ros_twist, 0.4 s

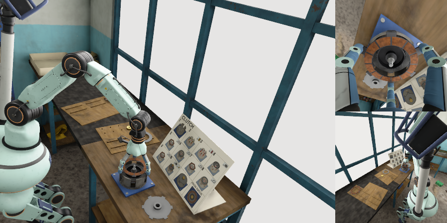R 349 -394 97, -1 0 -100, 100 1 -1, 133, tips 0 -75 148, 65 36 148, -65 36 148. Base. Camera -160 -1184 922, 56 68 -48, 81 -57 15

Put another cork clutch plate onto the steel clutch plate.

twist: {linear: {x: 0.000, y: -0.001, z: -0.063}, angular: {x: 0.00, y: 0.00, z: 0.00}}
gripper: {position: 0.118}
thumb: {thumb_x: 0.000, thumb_y: 0.000, thumb_z: 0.000}
index: {index_x: 0.000, index_y: 0.000, index_z: 0.000}
middle: {middle_x: 0.000, middle_y: 0.000, middle_z: 0.000}
cmd_vel: {linear: {x: 0.000, y: 0.000}, angular: {z: 0.000}}
